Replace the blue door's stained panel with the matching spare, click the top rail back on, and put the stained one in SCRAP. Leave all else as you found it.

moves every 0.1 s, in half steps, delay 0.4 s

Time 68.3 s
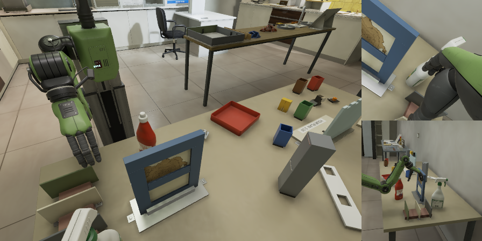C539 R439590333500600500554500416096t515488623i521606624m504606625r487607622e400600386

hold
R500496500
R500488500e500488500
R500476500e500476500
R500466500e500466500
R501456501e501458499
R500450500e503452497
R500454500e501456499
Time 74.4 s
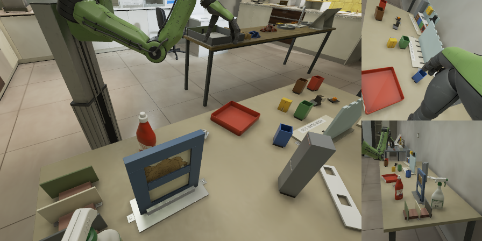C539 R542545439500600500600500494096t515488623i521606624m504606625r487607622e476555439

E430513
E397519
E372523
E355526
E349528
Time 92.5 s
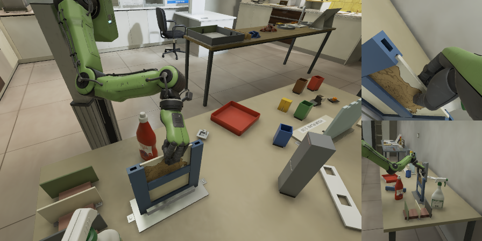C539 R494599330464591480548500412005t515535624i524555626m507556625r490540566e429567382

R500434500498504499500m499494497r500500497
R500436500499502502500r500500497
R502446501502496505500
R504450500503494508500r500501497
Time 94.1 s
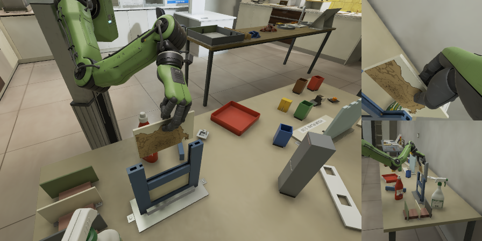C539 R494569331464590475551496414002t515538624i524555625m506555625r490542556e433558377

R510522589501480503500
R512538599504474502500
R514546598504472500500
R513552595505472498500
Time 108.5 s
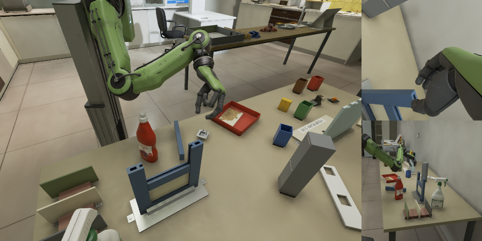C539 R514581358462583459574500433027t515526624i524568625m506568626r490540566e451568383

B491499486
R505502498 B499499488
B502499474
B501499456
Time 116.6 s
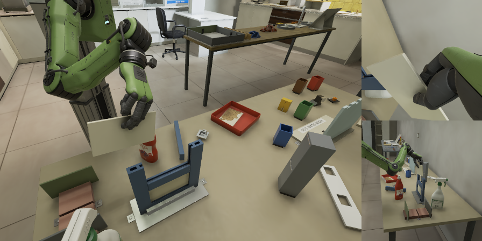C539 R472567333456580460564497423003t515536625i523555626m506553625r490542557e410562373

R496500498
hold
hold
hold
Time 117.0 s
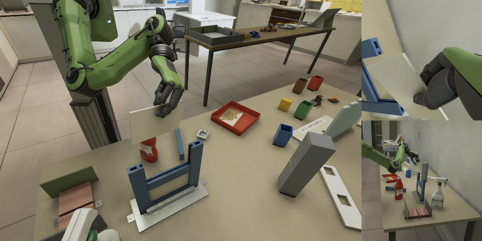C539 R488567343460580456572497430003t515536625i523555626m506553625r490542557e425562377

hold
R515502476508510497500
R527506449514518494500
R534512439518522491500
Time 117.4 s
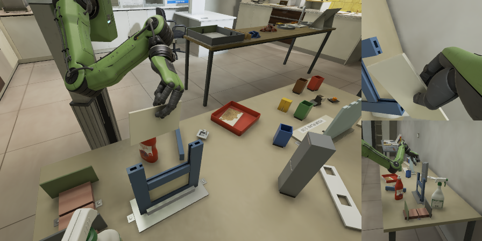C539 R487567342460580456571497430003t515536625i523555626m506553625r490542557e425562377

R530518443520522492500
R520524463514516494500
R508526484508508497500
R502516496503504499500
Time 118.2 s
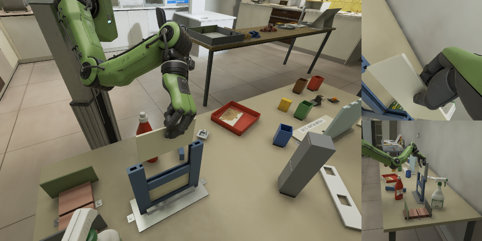C539 R495574330458588479556507418003t515536625i523555626m506553625r490542557e436558379

R499498502
hold
hold
hold
R499500502498502499500
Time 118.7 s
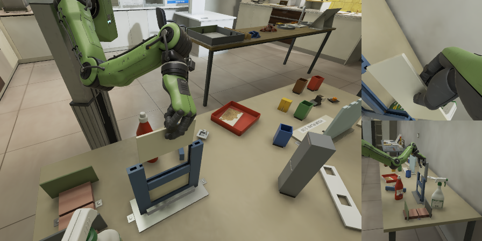C539 R495574330458588478556506417003t515536625i523555626m507553626r490542557e436558379

R496500503496502495500
R495500502494504495500
R495500502494504495500
R496500503494502495500
R495500504494502495500
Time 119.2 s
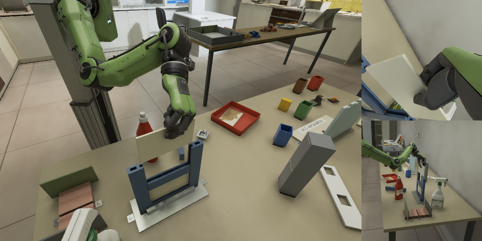C539 R495574330459588478556505417003t514536625i523555625m507553626r490542557e436558379

R495500504494502495500
R495500504494502495500t500507498m499494497
R495502504495502493500
R495502504495504493500
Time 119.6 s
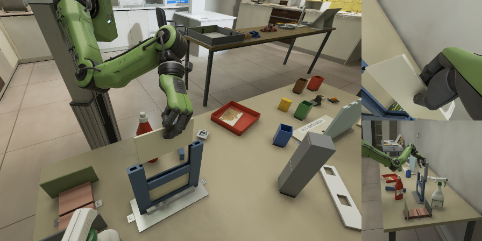C539 R494574330462589475554499416003t514536625i523554625m507553626r490542557e433559378

R495500506497502494500
R496500507496502495500
hold
hold
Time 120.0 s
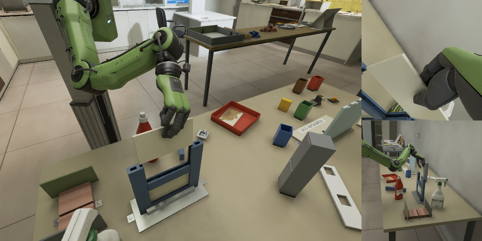C539 R493575331466590471552492415003t515536625i523555625m506553625r490542557e429560377

hold
R501498498501500503500
R503498495504498505500
R505500494506498505500
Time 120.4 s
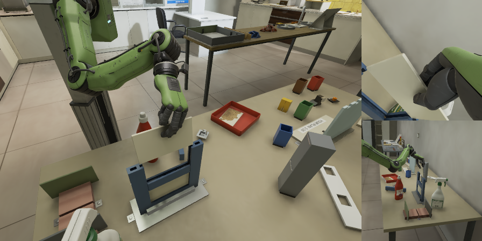C539 R492575332469590470551489415003t515536625i523555625m506553625r490542557e427561377

R505500496506498505500
R504500497505498507500
R504498497503498506500
R505500496504498505500
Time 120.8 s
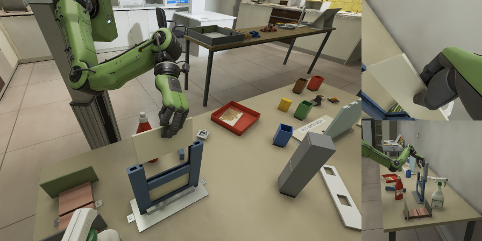C539 R493575331467590471552492415003t515536625i523555625m506553625r490542557e428561377

R506500497504496505500
R505500498506496505500
R505498498506498505500
R504498497506498505500
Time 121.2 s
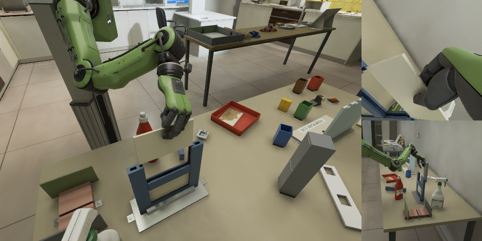C539 R494575330463589474553498415003t515536625i523555625m506553625r490542557e431560378

R503498499504496505500
hold
hold
R500500500500500500500
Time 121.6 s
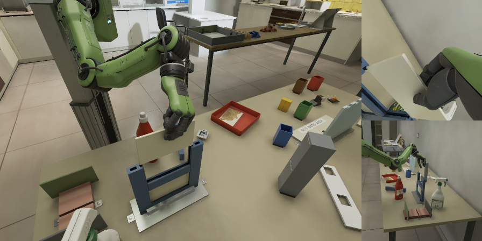C539 R495575329460589477555504416003t515536625i523555625m506553625r490542557e435559379

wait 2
R499502502502500501500
R499506502
R500512500502500501500
R500516500502500501500
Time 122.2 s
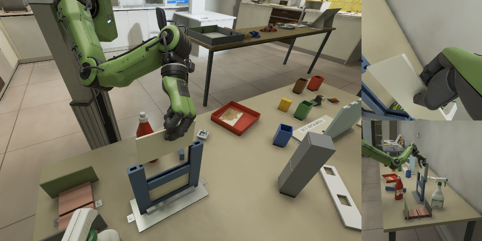C539 R495575329458588478556506417003t515536625i523555625m506553625r490542557e436558379

R502510501502500501500
R502506501
R501508503
R498514504497502496500
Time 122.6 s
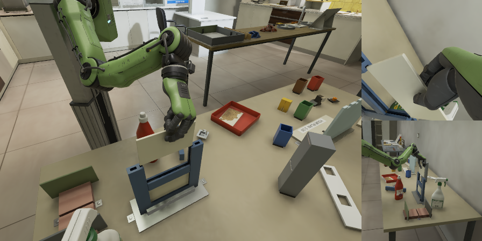C539 R495576329458588479556507417003t515536625i523555625m506553625r490542557e436558380

R498510504
hold
hold
R496506503497502496500
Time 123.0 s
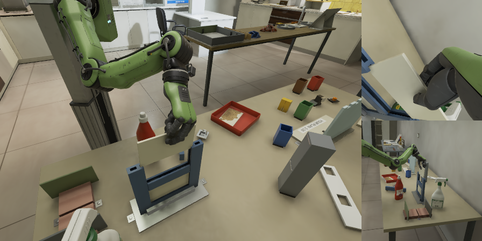C539 R495579329457588480556508417003t515536625i523555625m506553625r490542557e436559380

R494514503493506492500
R493524501495506493500t500506498i500498499m500495497
R496530498498504495500
R500538500r500500501
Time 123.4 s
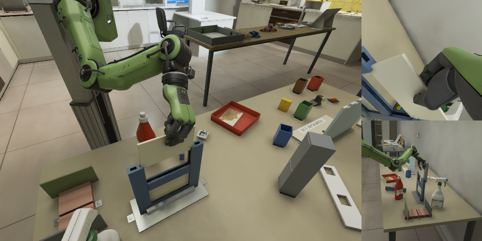C539 R495580330458588479555506417003t515536625i523555625m506553625r490542557e435560380

R499544502500498500500i500499500
R502544501
R500542500502498501500
R500534500502498501500
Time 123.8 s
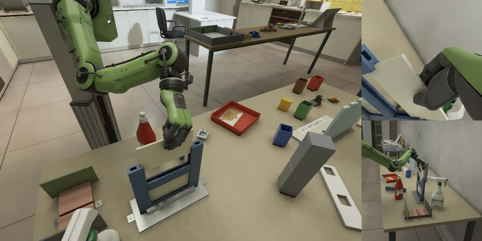C539 R494585330462590478552501415003t515536624i524554625m507553625r490542557e431563380

R499526502
R499522502
R502516501500498500500
R502508501
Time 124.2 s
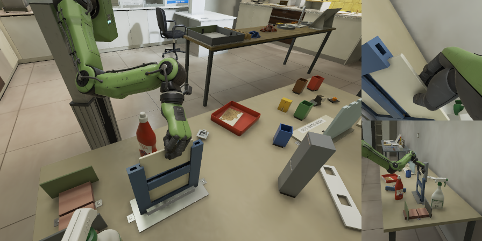C539 R494594330462590478553502415003t515536624i524555626m507553625r490542558e430566381

hold
hold
hold
Rt500503499m499498499
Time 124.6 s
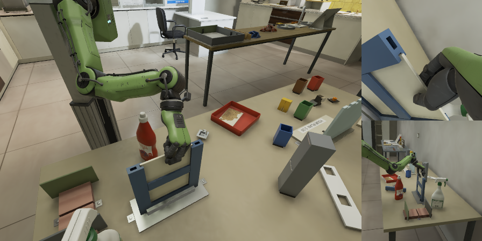C539 R494599330462590478554502416003t515536624i524555626m507552625r490542558e429567382

Rt501500500i500501500m500500501
Rt500499500i500502500m500502500
R500502500t500497500i500503500m501503500
Rt500496500i500504500m500504499
Rt500497500i500504500m500504500
Rt500501500i500503500m500505500r500499504
Rm500503500r500499505
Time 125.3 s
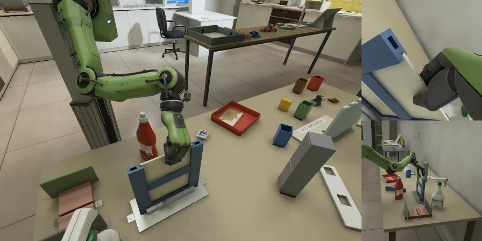C539 R494600330462590478555502416005t515535625i524555626m507553626r490542558e429567382

R500484500t500494500i500508500m499509500r500499505
R502460501499502502500t500486500i500515500m499516500r500499504
R502442505496498503500
R501436514495492502500
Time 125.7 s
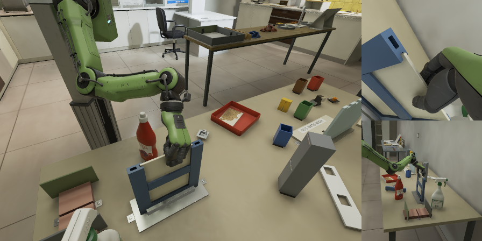C539 R494600330462590478555502416013t515531625i524560625m507559625r490542559e429567382

R504442536490484502500m500502500
R506456566491474500500
R508484588493468501500
R511514596496466500500
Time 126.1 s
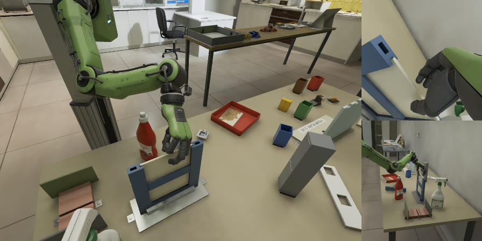C539 R494593330462589477555502416037t515521625i524573626m506574625r490540565e430565381

R513540595500464500500
R513556591504464500500
R513564586504466500500
R512570581507466499500
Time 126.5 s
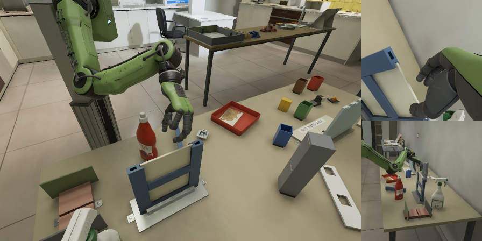C539 R496584342467587464569496427042t515519624i524575626m506576625r490540566e426568382

R510572580507466499500
R507572581507466499500
R503572581505466498500
R500572581505466498500
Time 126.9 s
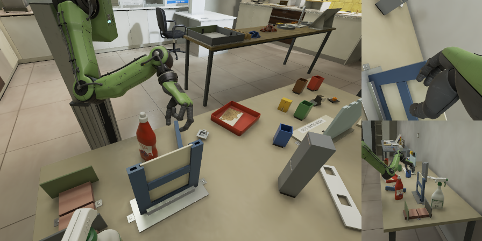C539 R498594361478588458586497448042t515519624i524575626m506576625r490540566e420578389

R498572580505466498500
R499574579504466497500
R499578574504466497500
R499582567502468496500
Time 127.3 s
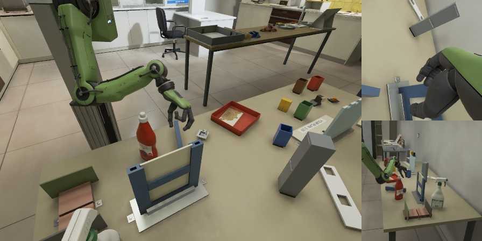C539 R500610378489590457596498472042t515519624i524575626m506576625r490540566e412587398

R498580551499474497500
R498572530499482497500
R500552513501490498500
R500526504500496500500
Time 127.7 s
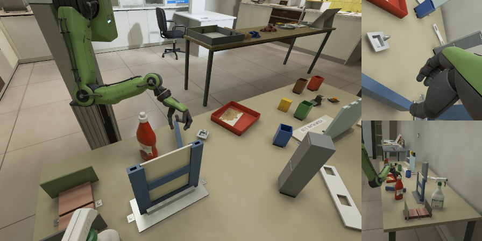C539 R500626395501591459600497498042t515519624i524575626m506576625r490540566e404594410

hold
hold
hold
hold
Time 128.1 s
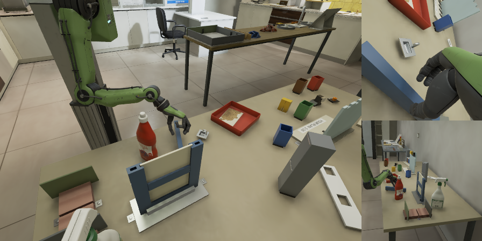C539 R500641402509591459599496512042t515519624i524575626m506576625r490540566e399597418

R500520500t500502500i500497500m500497500
R500540500502500501500t501506500m500498500
R500548500502500501500t500502500i500498500m500498500
R500542500
R499526502500498500500t500498500
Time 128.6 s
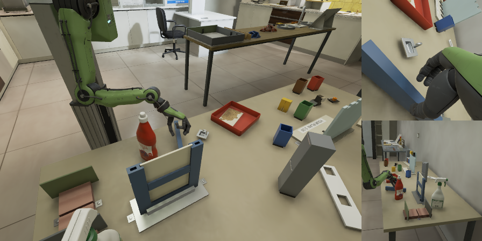C539 R500642402509591459599496513042t515519624i524575626m506576625r490540566e399598418

hold
R500502500500500500500
R500500500t500504500i500495500m500496500
Rt500505500
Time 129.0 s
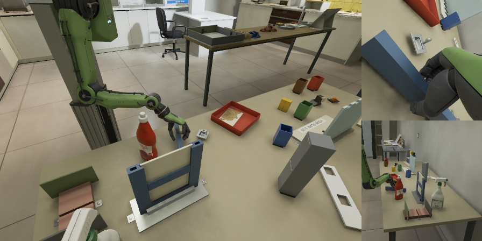C539 R500651402509591460599496513036t515522625i524573625m506573625r490540566e400598420

Rt500505500i500494500m500496500
Rt500505500i500494500m500496500
Rt500505500i500494500m500496500
Rt500505500i500494500m500496500
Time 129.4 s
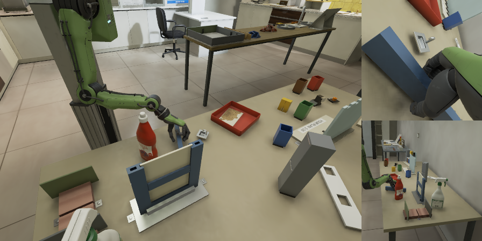C539 R500652402509591460599496514036t515521625i524572626m506572625r490540566e400598420

Rt500505500i500494500m500496500
Rt500500499i500499499m500496500
Rt500499499i499500499m500495500
Rt500504499i499496499m501500500
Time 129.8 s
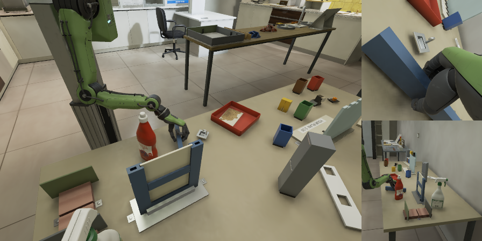C539 R500652402509591460599496514022t515528625i524564626m506566625r490540566e400598420

Rt501510498i499493499m500500499r500500499
Rt501515497i499492498m500498498r500500497
Rt501514497i499492498m499495498
Rr500500497
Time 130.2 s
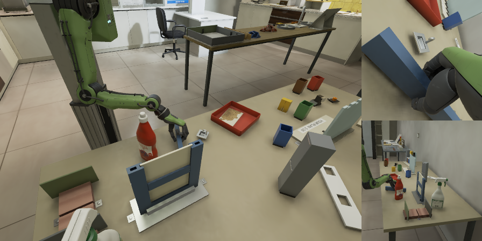C539 R500652402509591460599496514020t515527624i524562625m506562625r490540566e400598420

Ri498491497r500500497
hold
Rr500500497
R500496500
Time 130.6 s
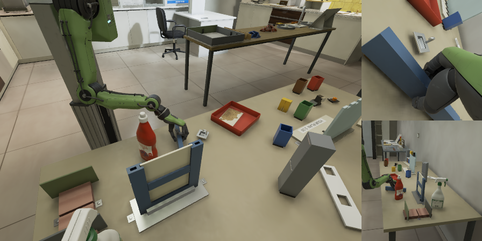C539 R500652402509591460599496514017t515530624i524561626m506563625r490540563e400598420

R500474500500502500500t502513496r500501497
R501448498500504500500
R501428485501514503500
R501416469503524506500r500501499
